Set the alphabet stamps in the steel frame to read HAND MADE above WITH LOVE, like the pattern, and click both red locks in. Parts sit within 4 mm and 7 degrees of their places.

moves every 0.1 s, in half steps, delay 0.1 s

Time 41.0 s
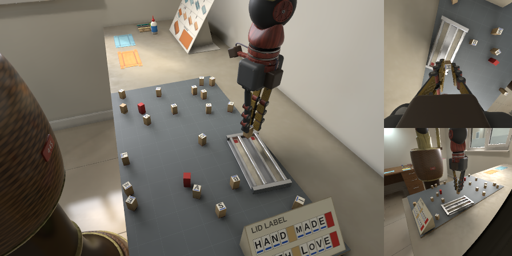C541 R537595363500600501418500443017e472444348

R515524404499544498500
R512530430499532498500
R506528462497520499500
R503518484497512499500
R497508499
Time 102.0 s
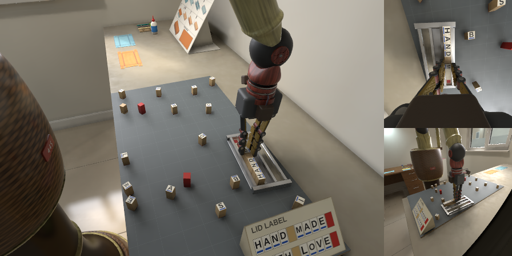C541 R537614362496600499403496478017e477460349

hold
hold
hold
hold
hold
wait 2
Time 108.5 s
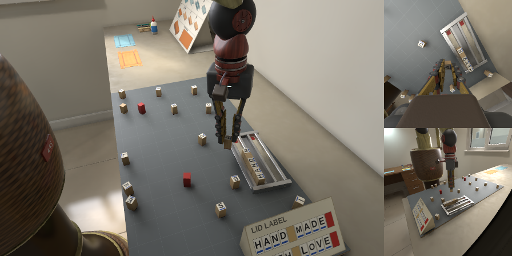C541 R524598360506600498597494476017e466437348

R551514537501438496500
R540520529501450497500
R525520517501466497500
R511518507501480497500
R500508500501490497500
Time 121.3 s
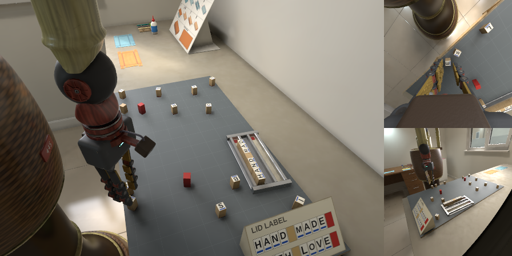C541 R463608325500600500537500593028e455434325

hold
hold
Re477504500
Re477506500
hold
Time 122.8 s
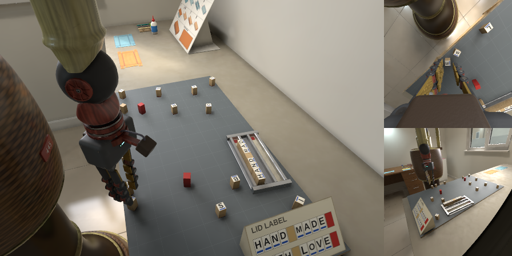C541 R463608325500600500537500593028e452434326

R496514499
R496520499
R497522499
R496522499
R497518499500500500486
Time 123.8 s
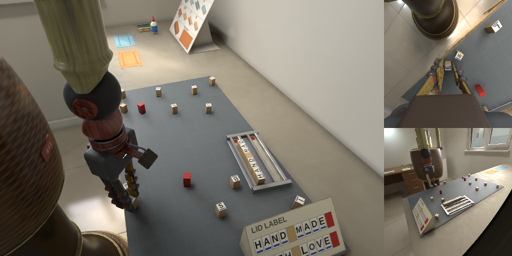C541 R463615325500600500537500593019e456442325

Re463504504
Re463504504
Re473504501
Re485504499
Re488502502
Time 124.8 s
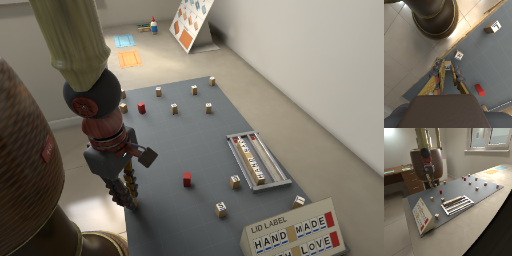C541 R463614325500600500537500593017e451441326

R507416508500508500500
R540420530502518499500
R572440555503528501500
R600466575504536501500
R611482582504540499500
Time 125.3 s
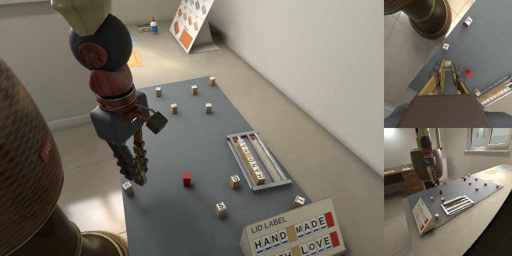C541 R472597333501600500550499586017e445427330

R609494582506542498500
R609496581505544496500
R606496579504546494500
R607496581504548494500
R607496581504546494500
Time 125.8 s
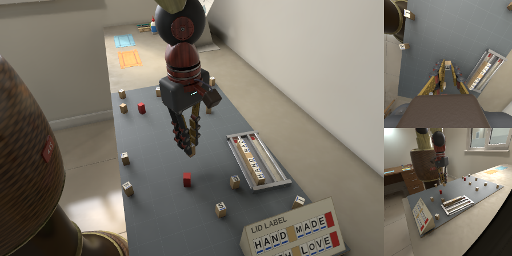C541 R500596353503600502579496562017e453431341

R609500581503544497500
R606504577503540497500
R599512571502536495500
R577522558502530495500
R554528540502522495500
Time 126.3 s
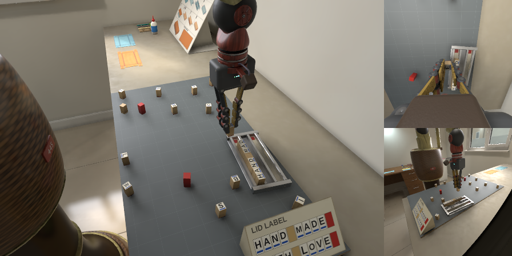C541 R527598372506600502595494531017e462441352

R529528522503514497500
R513520506
R502508499501502497500
hold
hold
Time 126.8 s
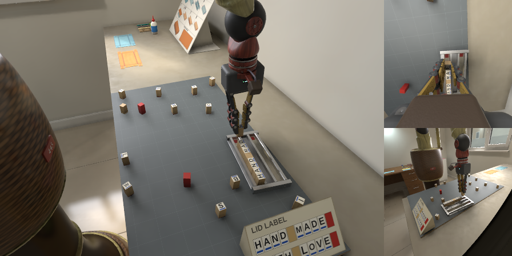C541 R533604377508600502597492522017e467450356

hold
hold
R499508496
R498520494
R497528492
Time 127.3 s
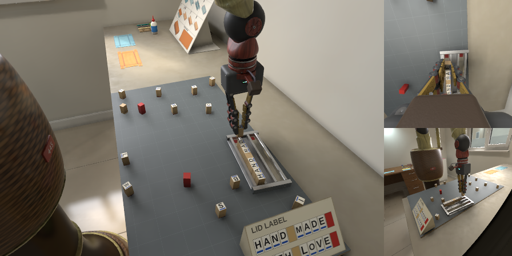C541 R532605377508600502597492522017e467450356

R500526494
R499522496500502500500
R497518497
R499512498
R499510496
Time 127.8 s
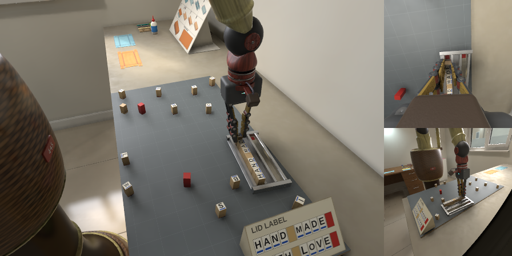C541 R533612376507600502597492521017e469455356

R501508496499500503500
R501504496498500507500
R501502497498500507500
R501500497499500504500
hold
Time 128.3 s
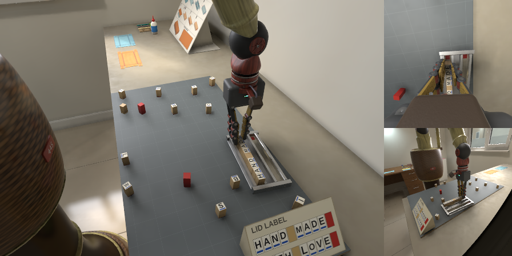C541 R533614376503600501598497522017e471458357

hold
R497500497500500500510
R497498497
hold
hold
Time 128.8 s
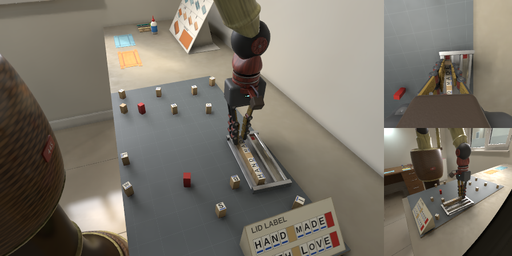C541 R533614376502600501598497522020e471459357

hold
hold
hold
hold
R499496498
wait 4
R497480497
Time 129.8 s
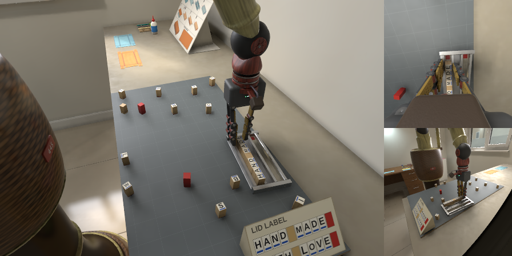C541 R533614376503600501598497522028e471459357

R494462496
R475438483500510500500
R446432468500522500500
R413446450500534500500
R387468438501542502500
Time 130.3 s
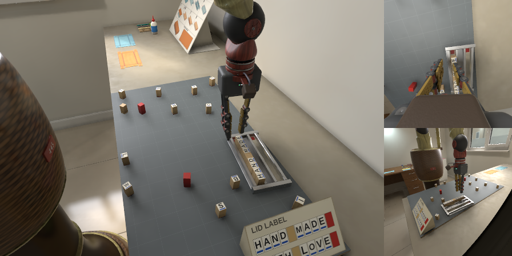C541 R524601370504600500600496509028e464444353

R374490430501548504500
R376496429501552504500
R376500429499556504500
R376498431499556504500
R374498430499556503500
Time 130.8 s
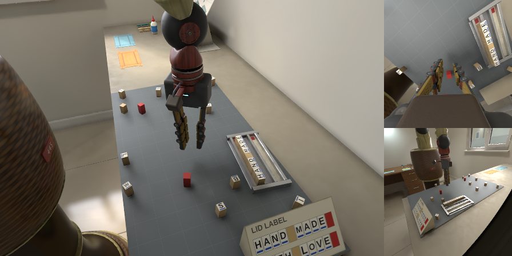C541 R496600355502600500595498468028e455435346

R374498430499554503500
R377504433501550504500
R385510438501544504500
R408520448501534502500
R432526462499524503500
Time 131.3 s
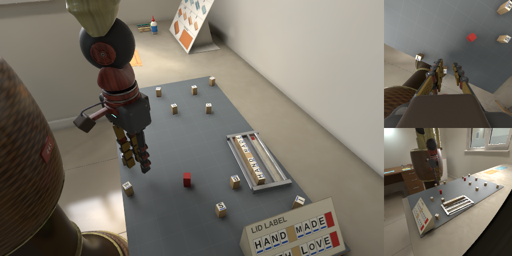C541 R464603338501600500571500430028e447430336

R462526477501516502500
R480522490501508502500
R494510496500504500500
hold
hold
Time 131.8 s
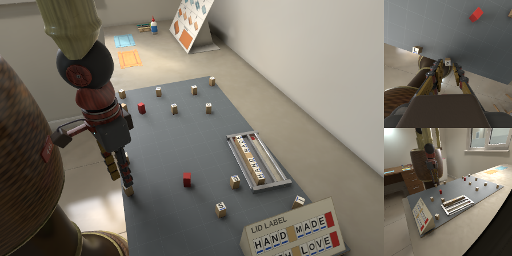C541 R459608335500600500565500424028e448434334

hold
hold
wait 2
R500500500
hold
hold
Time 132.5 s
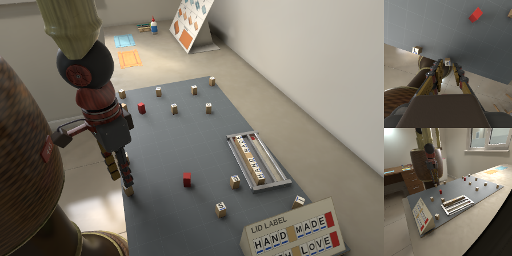C541 R459608335500600500565500424028e448434334

R497498499
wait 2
R497504499
R497512497
R497520497
R497522499
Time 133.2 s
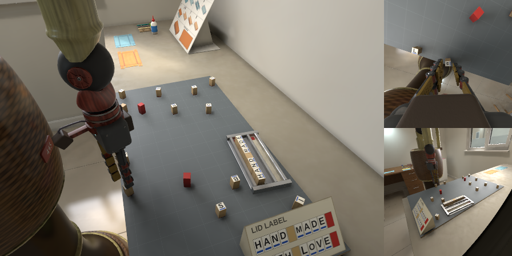C541 R459609335500600500565500424028e450436334

R497520499
R497516499500500500486
R497512499
R497508499
Re525506500
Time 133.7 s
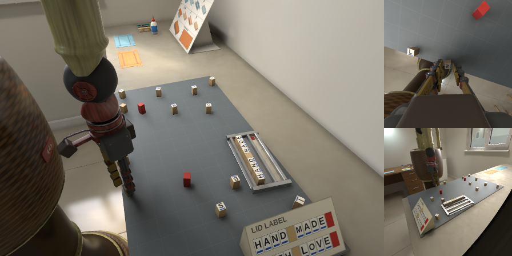C541 R459615335500600500565500424028e452441335

hold
hold
hold
R497498499
hold
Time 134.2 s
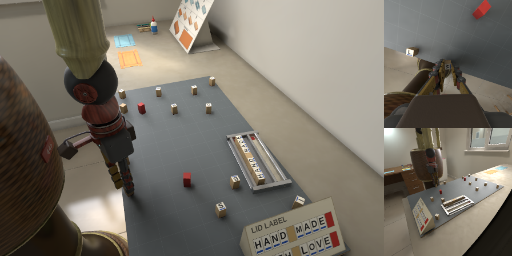C541 R459615335500600500565500424017e454441335

hold
R499482498
R499464498
R502436499502498499500
R511418500500494500500
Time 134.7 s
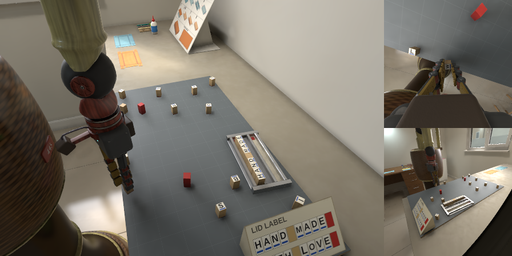C541 R459609335500600500566500424017e451435334

R548420504500484500500
R587438508500474500500
R620464509501466502500
R631480511501462502500
R631492511500458500500
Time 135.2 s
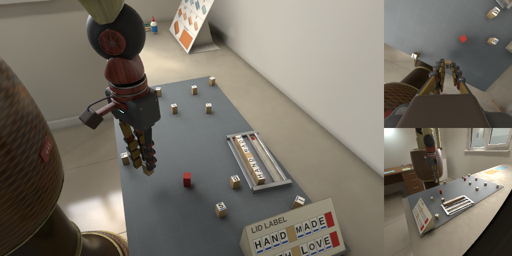C541 R477596337499600500579501438017e447426334

R629494512499456498500
R627494511501456496500
R629494510501456496500
R631496511501456497500
R631498511499456498500
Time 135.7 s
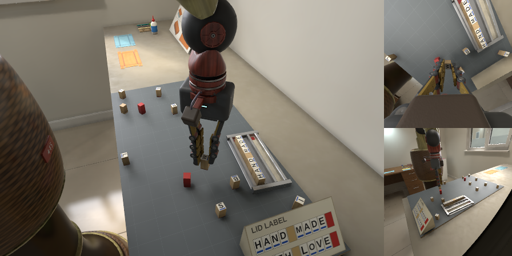C541 R513595340499600500597501476017e461435335

R631498511499456498500
R629500512501458497500
R625506511501462497500
R614514511501466497500
R590524509501472496500
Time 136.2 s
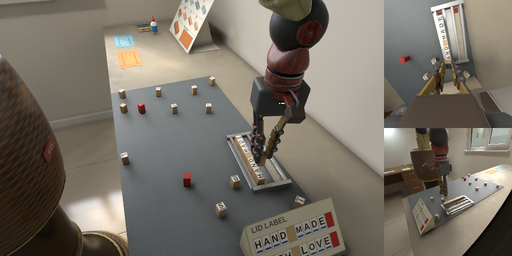C541 R543597343499600500600501509017e472447336

R565530505501480496500
R532528501499488496500
R513518500499494498500
R500508500
hold
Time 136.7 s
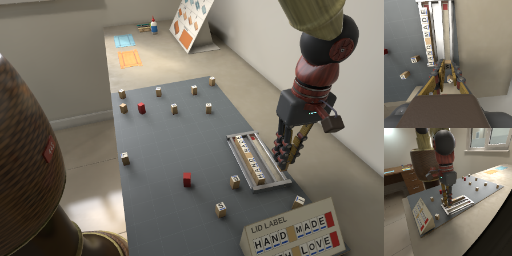C541 R555604344500600500597500522017e479460337

hold
hold
hold
R496498499
hold
R496496499
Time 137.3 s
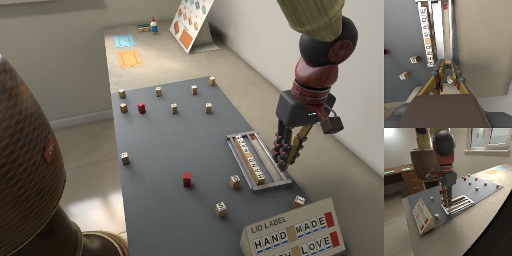C541 R555604344500600500598500522017e479460337

hold
hold
hold
R497506499
R497516499
R497526497
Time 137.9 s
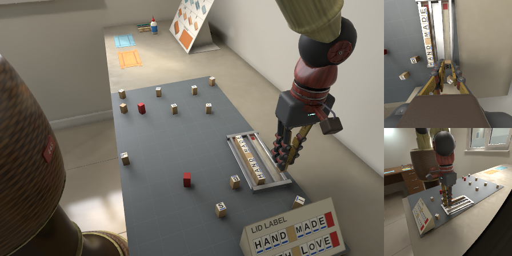C541 R555606344500600500598500522017e480462337

R499526496
R499522496
R499518498
R499512498
R497510499
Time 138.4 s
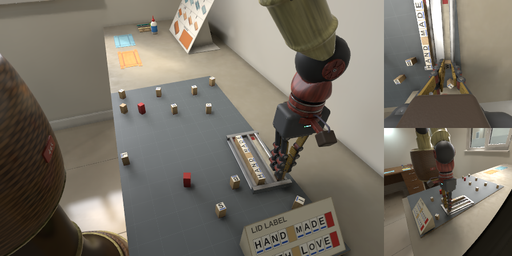C541 R555612343500600500598500522017e481466337

R499508496
R499506496
hold
R497498499
hold
hold
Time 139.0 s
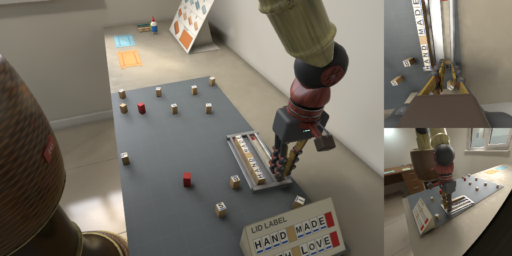C541 R555614343500600500598500522017e481468337

R497498499500500500510
R497496499
hold
hold
hold
hold
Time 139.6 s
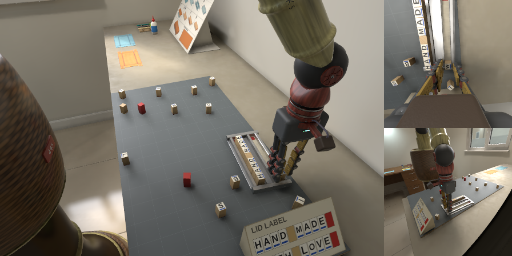C541 R555614343500600500598500522028e481468337

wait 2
R498482501
R497464499500504500500
R499450498500524500500
R497450497500548500500
R500454494500566500500
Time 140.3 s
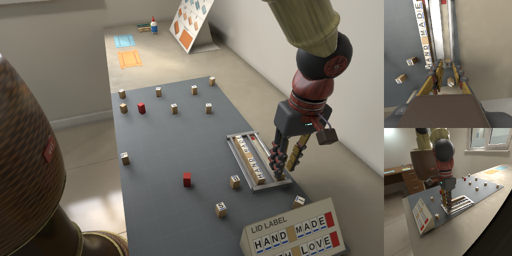C541 R555608343500600500599500516028e480464337

R500462489500574500500
R501470485500578500500
R504474482500580500500
R505476479502580499500
R505482477502580499500
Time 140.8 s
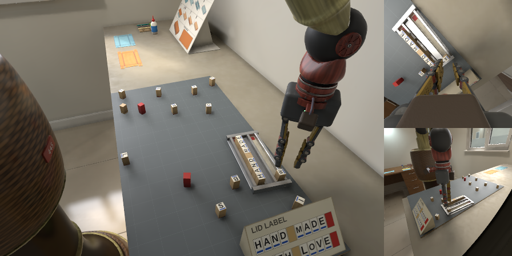C541 R556600340500600500589500454028e479457335

R506486475500580500500
R505490473500580500500
R505492473500580500500
R505496473500580500500
R507496472500580500500
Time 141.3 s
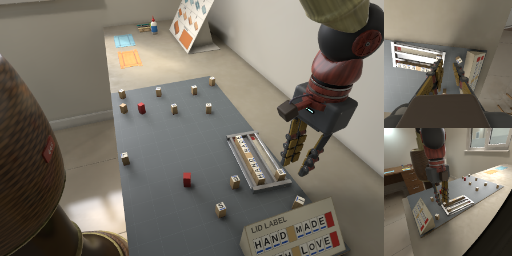C541 R558597334500600500538500408028e479456331

R507498470500580500500
R507496470500578500500
R505498471500574500500
R504500475500564500500
R503504480500552500500
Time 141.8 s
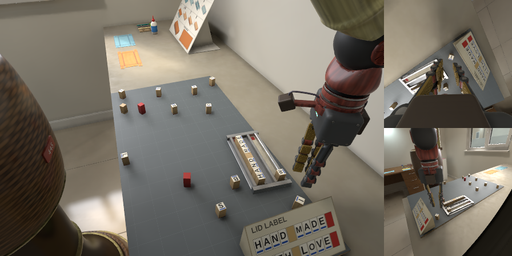C541 R560597327500600500471500404028e480458327

R502506489500534500500
R498504494500522500500
R497500499
Re511504502
hold
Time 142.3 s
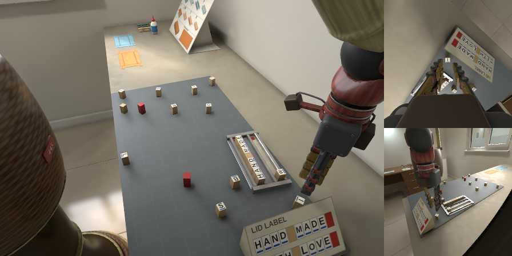C541 R561599324499600500445500417028e480460325

hold
hold
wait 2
R497496503
hold
hold
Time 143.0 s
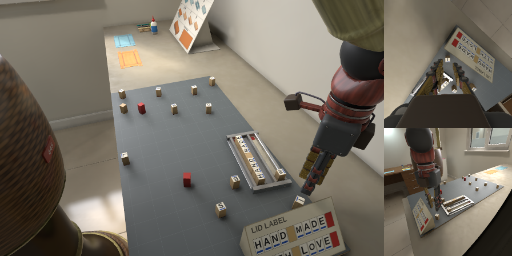C541 R561599324500600500445500416028e481460325

hold
R497498499
R497504499
R498518501
R498530501
R498542501
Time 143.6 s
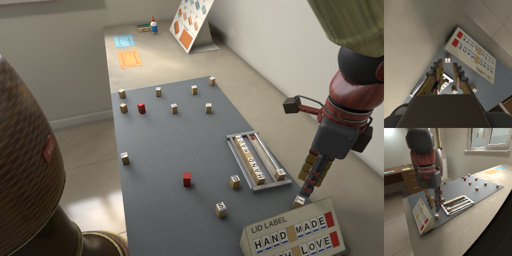C541 R561602324499600500445500416028e481461326

R498546501
R496540501
R498528501
R498518501
R496516499499500498486
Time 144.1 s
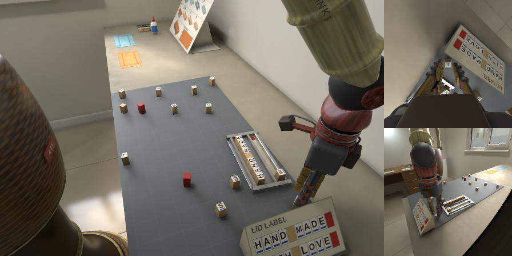C541 R561612324499600500445500416028e484469326

R498510501
R498506501
hold
hold
hold
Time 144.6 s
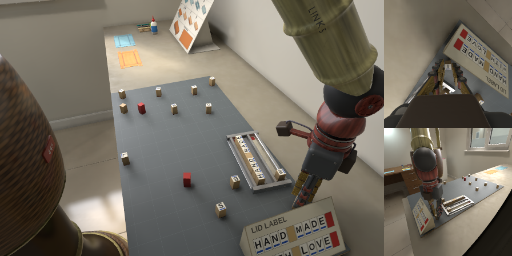C541 R561615324500600500445500416018e484472326

hold
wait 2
R498494501
R496490501
R495488504
R494490506
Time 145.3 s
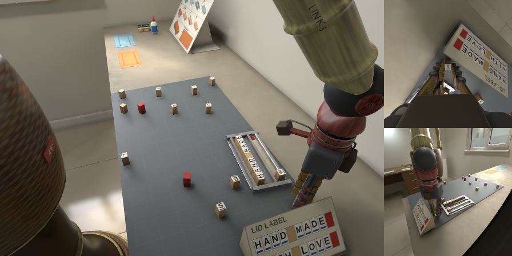C541 R561614324500600500445500416017e484471326

R494494508
R494498508
R496502506
R495504504
R496502501
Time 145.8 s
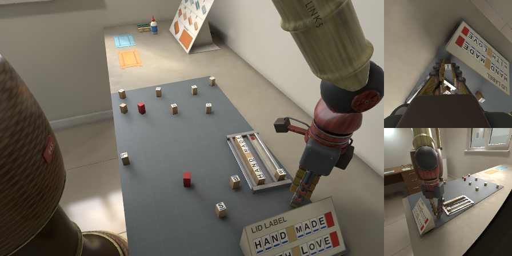C541 R560614326500600500445500416017e484471327

hold
hold
R498496501500500500510
hold
hold
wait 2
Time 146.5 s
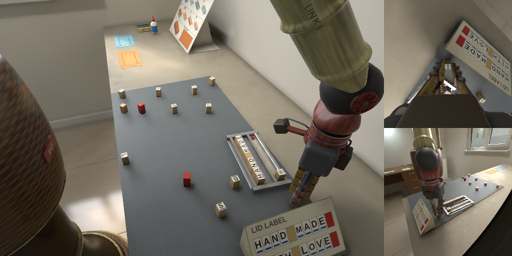C541 R560615326500600500445500416018e484471327

hold
hold
hold
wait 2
R497482499
R497468499500498500500
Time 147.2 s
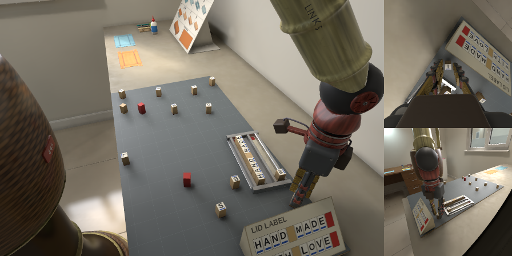C541 R560615326500600500445500416028e484471327

R498452501500484500500
R496452501500468500500
R498456501500450500500
R497470499500436500500
R498478501500430500500
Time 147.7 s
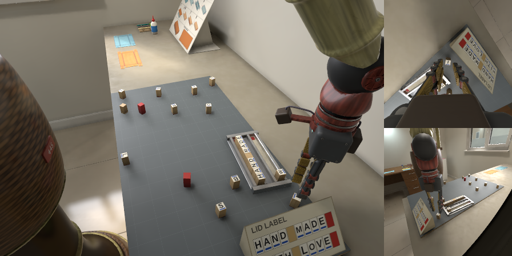C541 R560604326500600500474500403028e482463327

R498480501500428500500
R498478501500428500500
R497478499500428500500
R496478499500430500500
R496480501500430500500
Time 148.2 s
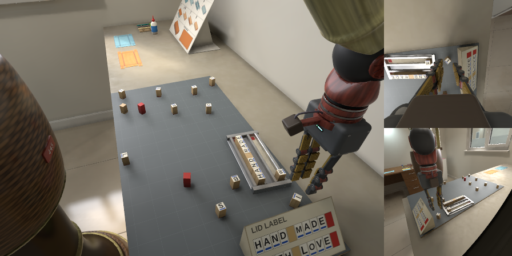C541 R560600326500600500536500407028e481459326

R496480501498430501500
R498482501498434501500
R499490503500444500500
R498502501500454500500
R498506501500468500500
